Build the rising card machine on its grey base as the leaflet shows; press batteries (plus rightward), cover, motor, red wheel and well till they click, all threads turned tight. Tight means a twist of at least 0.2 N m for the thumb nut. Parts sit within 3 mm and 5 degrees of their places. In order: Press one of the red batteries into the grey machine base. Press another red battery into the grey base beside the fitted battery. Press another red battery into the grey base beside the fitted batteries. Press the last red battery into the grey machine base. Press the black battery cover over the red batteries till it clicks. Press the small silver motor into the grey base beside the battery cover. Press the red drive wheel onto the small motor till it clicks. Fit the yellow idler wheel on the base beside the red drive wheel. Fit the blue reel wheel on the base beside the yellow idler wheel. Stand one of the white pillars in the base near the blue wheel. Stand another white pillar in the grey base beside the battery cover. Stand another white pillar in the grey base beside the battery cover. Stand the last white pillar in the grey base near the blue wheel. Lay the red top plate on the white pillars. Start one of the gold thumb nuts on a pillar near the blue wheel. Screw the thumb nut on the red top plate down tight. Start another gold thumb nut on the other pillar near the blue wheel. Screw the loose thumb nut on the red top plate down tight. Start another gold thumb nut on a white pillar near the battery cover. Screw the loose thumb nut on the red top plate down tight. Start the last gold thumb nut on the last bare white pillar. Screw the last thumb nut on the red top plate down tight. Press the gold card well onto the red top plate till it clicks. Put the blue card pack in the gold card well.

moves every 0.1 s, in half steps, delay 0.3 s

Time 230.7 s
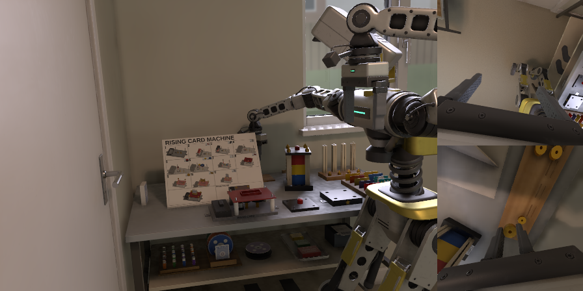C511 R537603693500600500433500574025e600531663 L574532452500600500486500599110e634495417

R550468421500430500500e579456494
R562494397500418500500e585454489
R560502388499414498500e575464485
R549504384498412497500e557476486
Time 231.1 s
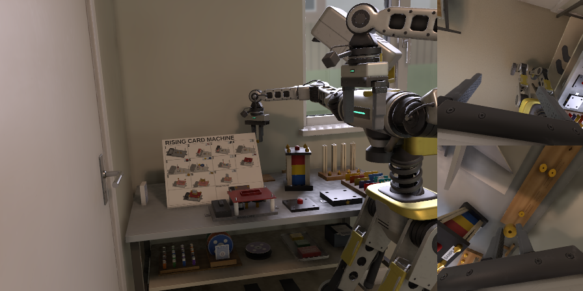C511 R541583687500600501416500555025e607526663 L573532452500600500486500599110e634495417

R535504382496412498500e538490491
R516502384497412500500
R501502383497412500500
R479502382499412498500
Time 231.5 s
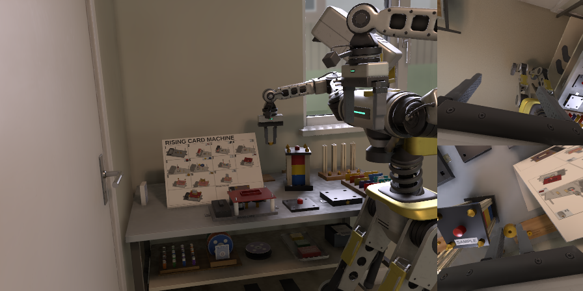C511 R553582663500600501400500493025e624518660 L574532452500600500486500599110e634495417

R462504383499414498500
R450514387499414498500
R442528393499414498500
R447554412497414500500
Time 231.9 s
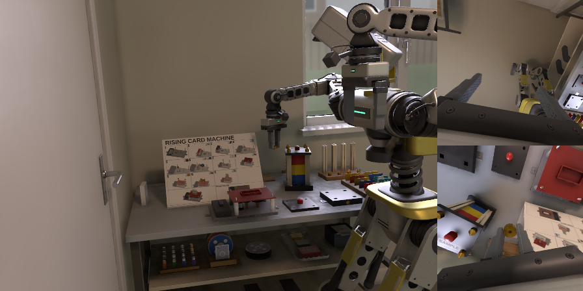C511 R551582638500600501426501433025e622519661 L574532452500600500486500599110e634495417

R459582433498414501500
R473596458498418501500
R486596478500424500500
R495576494501442502500
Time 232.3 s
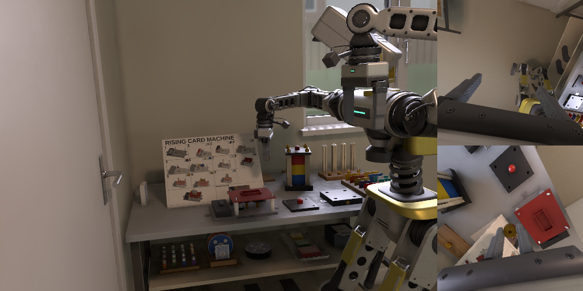C511 R540591617500600500483500401025e598532663 L574533452500600500486500599110e634495417

R499550498500462503500
R500524500500482500500
hold
hold
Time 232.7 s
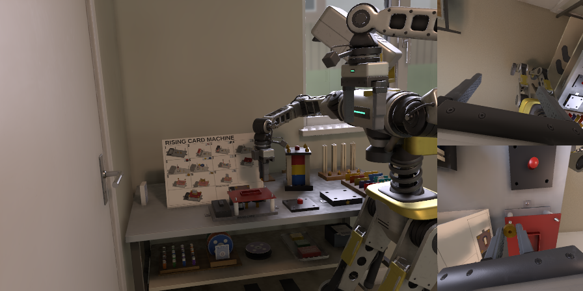C511 R537609612500600500533500406025e589540660 L574532452500600500486500599110e635495417

hold
R503506500
R503512500
R501512502
R500512500
